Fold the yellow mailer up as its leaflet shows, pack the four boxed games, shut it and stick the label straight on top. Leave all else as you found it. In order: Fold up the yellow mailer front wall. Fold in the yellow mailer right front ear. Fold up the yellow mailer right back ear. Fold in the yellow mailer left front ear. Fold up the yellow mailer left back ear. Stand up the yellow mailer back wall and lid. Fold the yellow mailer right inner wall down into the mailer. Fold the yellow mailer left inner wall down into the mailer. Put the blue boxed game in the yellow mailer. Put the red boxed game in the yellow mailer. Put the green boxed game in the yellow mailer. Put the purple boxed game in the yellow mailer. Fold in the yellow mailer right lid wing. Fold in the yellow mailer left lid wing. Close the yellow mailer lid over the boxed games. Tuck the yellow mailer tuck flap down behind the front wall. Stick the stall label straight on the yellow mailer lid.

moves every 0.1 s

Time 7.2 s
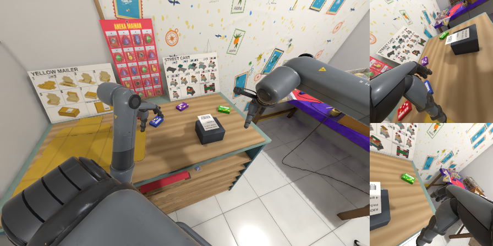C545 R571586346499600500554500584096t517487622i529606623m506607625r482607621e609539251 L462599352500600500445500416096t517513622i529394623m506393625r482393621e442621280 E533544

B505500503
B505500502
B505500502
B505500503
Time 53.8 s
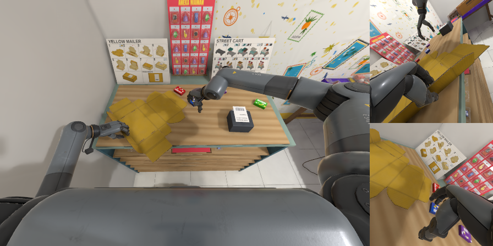C558 R515631361500600500450500587078t517499623i528594625m506594625r483595621e600555297 L417653324517597516422523442012t517470624i525441625m506442625r487443621e405605219 E500558

Li500505500m500505500r501506500
Li499506500m500506500
Lt500491498i500504499m500502499
Lt502478493i499510495m500504497r500503500
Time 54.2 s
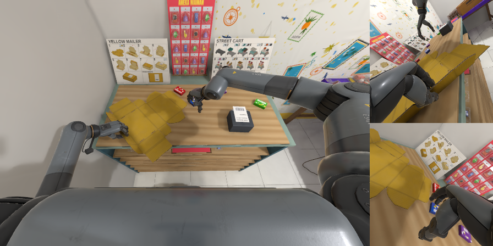C558 R515631361500600500450500587078t517499623i528594625m506594625r483595621e600556297 L417653324517597516422523442003t517467623i524448625m506448624r487449621e405605219 E500558

Lt504467487i499516492m500508495r500500499
Lt504468485i498519490m500509495r500503500
hold
Li498521489m500510495r500503500
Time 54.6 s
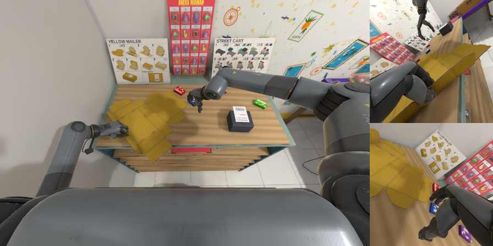C558 R515631361500600500450500587078t517499623i528594625m506594625r483595621e600556297 L417653324517597516422523442000t517462622i524447624m506449623r487450622e405605219 E500558

Lr501507497
hold
hold
L510500490498495502500
L520500481495489505500e515502473
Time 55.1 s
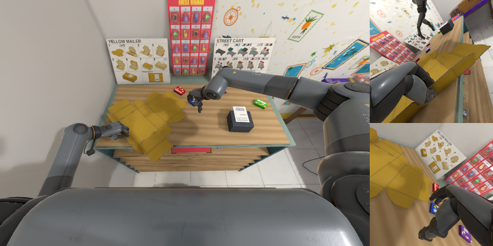C558 R515631361500600500450500587078t517499623i528594625m506594625r483595621e601555296 L420653321514598514425520437000t517462622i524448624m506449623r487452621e406605216 E500558

L526499478494486506500
L529499480493485505500
R500500500 L532500486493484504500
L532500491494483504500
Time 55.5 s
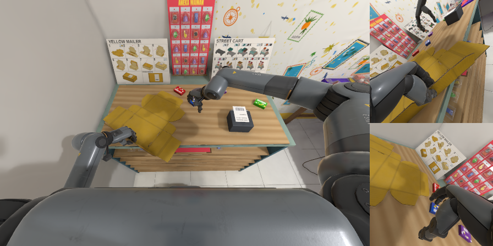C558 R515631361500600500450500587078t517499623i528594625m506594625r483595621e600556297 L432653314504600507440508420000t517462622i524448624m506449623r487452621e415606206 E500558

L533500493496482503500
L533500494498482501500e543510487
L533500497499481500500e543508490
L533500502500481500500e532505495
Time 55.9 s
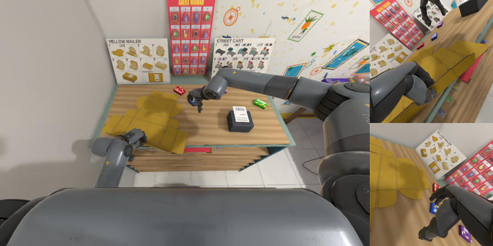C558 R515631361500600500450500587078t517499623i528594625m506594625r483595621e600556297 L446652312502600504464504407000t517462622i524448624m506449623r487452621e431610201 E500558

L532500507500482501500e523504501
L531501510500482501500e519505506
L531500511500481500500e518506509
L531500510500482500500e516507512
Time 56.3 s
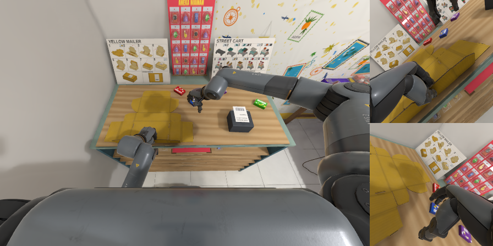C558 R515631361500600500450500587078t517499623i528594625m506594625r483595621e600556297 L459653315500600504488504401000t517462622i524448624m506449623r487452621e441612203 E500558

L532500508500486500500i498520490r500506497e508507513
L533499506500491500500e498506516
L531500505e490506519
L528500505e488506520
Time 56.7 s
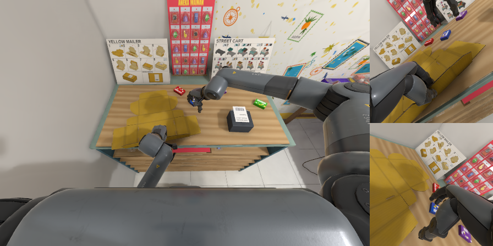C558 R515631361500600500450500587078t517499623i528594625m506594625r483595621e600556297 L475652319499600504502504400000t517462622i524447624m506450623r487453621e441615210 E500558

L517500503e491504514
L506500501500500500500e496502505
hold
hold
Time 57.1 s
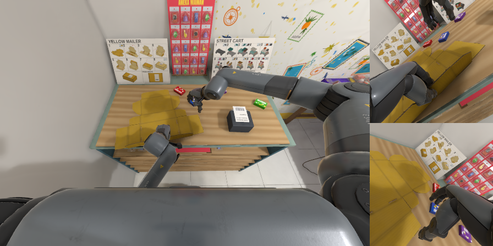C558 R515631361500600500450500587078t517499623i528594625m506594625r483595621e600556297 L478652319499600505502505400000t517462622i524447624m506450623r487453621e439616213 E500558

hold
hold
L499501500
hold
L499500500
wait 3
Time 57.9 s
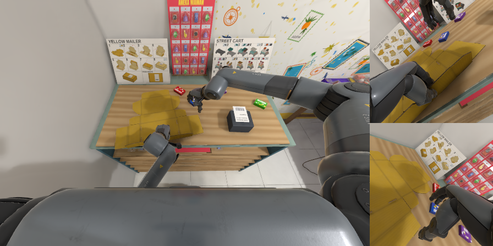C558 R515631361500600500450500587078t517499623i528594625m506594625r483595621e600555297 L477652319500600505502505400000t517462622i524447624m506450623r487453621e439616213 E500558

L501500499500504500500e488499504
L502500499500507500500e483499505
L502500499500506500500
hold
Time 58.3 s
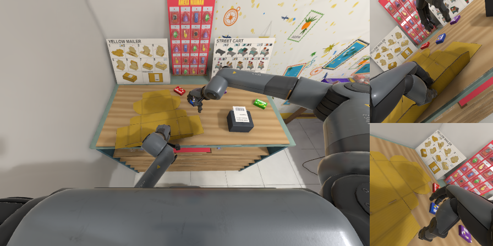C558 R515631361500600500450500587078t517499623i528594625m506594625r483595621e600556297 L478652319500600505496505400000t517462622i524447624m506450623r488454620e434616214 E500558

hold
hold
hold
Lt503478491i499517492m500506497r500502499
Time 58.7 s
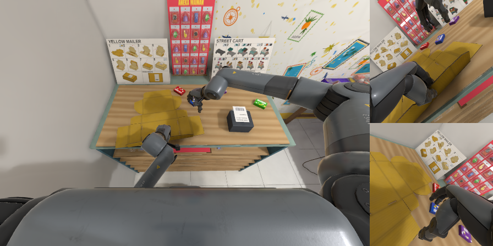C558 R515631361500600500450500587078t517499623i528594625m506594625r483595621e600556297 L478652319500600505495505400000t517462622i524447624m506450623r488454620e434616214 E500558

Lt501492498i500506498m500502499r500501500
Lt500501500i500499500m500499500r500499500
Lt500501500i500499500m500499500r500499500
Lt500501500i500498500m500498500r500498500
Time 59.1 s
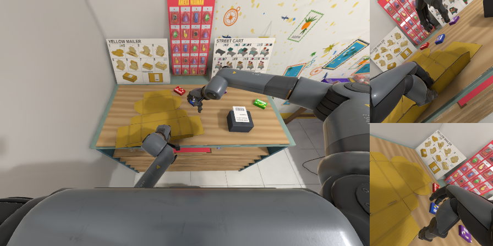C558 R515631361500600500450500587078t517499623i528594625m506594625r483595621e600556297 L478652319500600505495505400001t518465623i524446625m506449624r487454620e434616215 E500558

Lt500501500i500498500m500497500r500497500
Lt499505500i501492500m500492500r499492500
Lt499512500i501487500m500487501r499485501
Lt499516500i502484500m500485501r498475502
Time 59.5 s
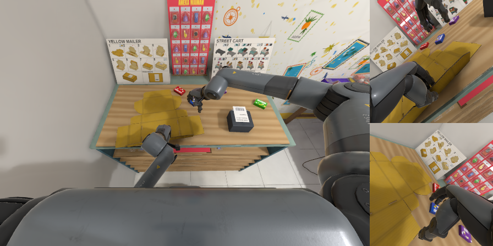C558 R515631361500600500450500587078t517499623i528594625m506594625r483595621e600556297 L478652319500600505495505400009t517468623i525441625m506444623r487448620e434616214 E500558

Lt500512500m500486501r498481501
L500500500t500505500m500491500
Lm500495500r500497499
Lt500499500
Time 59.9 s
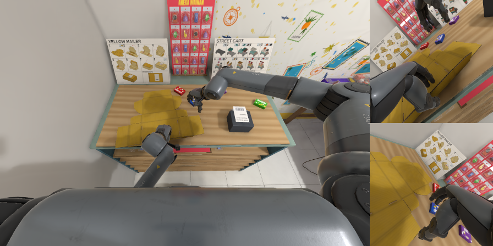C558 R515631361500600500450500587078t517499623i528594625m506594625r483595621e600556297 L478653319500600505495505400037t517481623i526427625m506428624r485427621e434616215 E500558

hold
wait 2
L500497500
L500483500
L498468501500501500500t500503500i500497500m500496500r500497500
